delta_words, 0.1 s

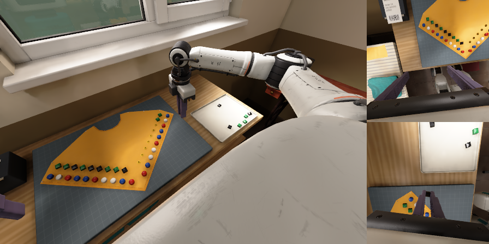R -6 445 436, 1 100 0, 45 -1 -89, 15. L -346 282 -2, 0 100 0, 80 0 60, 128. Base. Camera 1322, 0 76 65, 100 0 0

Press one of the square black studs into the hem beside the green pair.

R left 54 near 8 ccw 4 tipleft 1 close 15 L right 0 tipaway 0 B500500500
